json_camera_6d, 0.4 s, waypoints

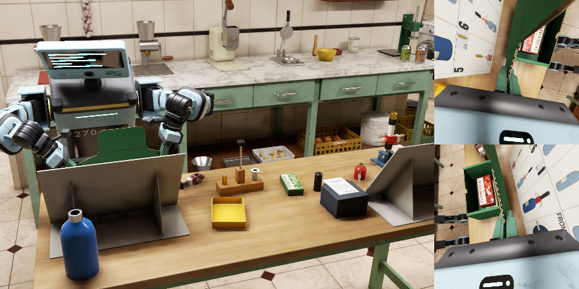R -449 95 1505, 64 60 47, 30 38 -88, 3. L -195 55 1579, -33 91 27, -31 -37 88, 3. Base. Camera 826, 0 -92 -39
{"right": {"position": [-0.449, 0.095, 1.505], "rotation": [0.706, -0.705, -0.063, 0.296, 0.375, -0.878], "gripper": 0.003}, "left": {"position": [-0.195, 0.055, 1.579], "rotation": [-0.894, -0.203, -0.400, -0.308, -0.370, 0.876], "gripper": 0.003}, "base": [0.000, 0.000, 0.000]}

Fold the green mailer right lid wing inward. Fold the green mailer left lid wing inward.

{"right": {"position": [-0.451, 0.091, 1.513], "rotation": [0.729, -0.666, -0.155, 0.161, 0.387, -0.908], "gripper": 0.003}, "left": {"position": [-0.198, 0.052, 1.584], "rotation": [-0.845, -0.155, -0.512, -0.437, -0.351, 0.828], "gripper": 0.003}, "base": [0.000, 0.000, 0.000]}
